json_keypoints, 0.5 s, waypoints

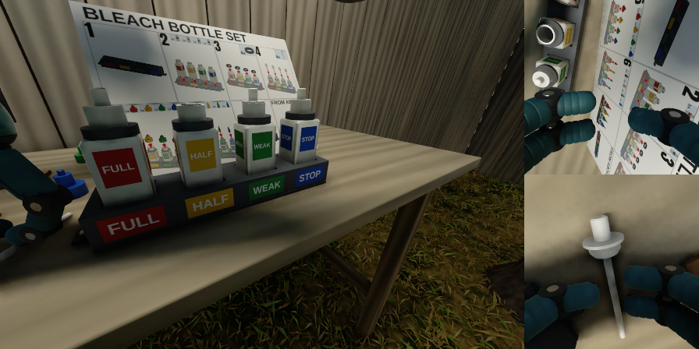R 317 232 19, -3 0 -100, -4 100 0, 16, tips 0 -17 129, 12 16 130, -12 16 130. L 518 121 291, -1 -1 -100, 76 66 -1, 22, tips 0 20 130, 12 -19 131, -12 -19 131. Base. Head 0 25. Camera 188 0 147, 91 0 -42, 0 -100 0
{"right": {"points": [321.6, 231.9, 138.8, 318.2, 213.6, 18.9, 316.8, 249.8, 18.9], "thumb": [0.0, -17.2, 129.1], "index": [11.5, 16.2, 130.0], "middle": [-11.5, 16.0, 130.2]}, "left": {"points": [519.1, 122.0, 410.5, 534.1, 134.9, 290.3, 502.2, 107.2, 290.8], "thumb": [0.0, 20.4, 129.6], "index": [11.5, -18.9, 131.0], "middle": [-11.5, -19.0, 130.6]}, "base": [0.0, 0.0, 0.000], "head": [-0.001, 0.428]}

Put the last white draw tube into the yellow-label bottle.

{"right": {"points": [321.0, 231.9, 123.2, 317.1, 214.3, 3.3, 316.0, 249.7, 3.4], "thumb": [0.0, -17.3, 129.6], "index": [11.5, 15.6, 130.9], "middle": [-11.5, 15.9, 130.9]}, "left": {"points": [519.1, 122.0, 410.5, 534.1, 134.8, 290.3, 502.3, 107.2, 290.8], "thumb": [0.0, 20.6, 129.6], "index": [11.5, -19.0, 130.9], "middle": [-11.5, -19.4, 130.5]}, "base": [0.1, -0.1, 0.000]}
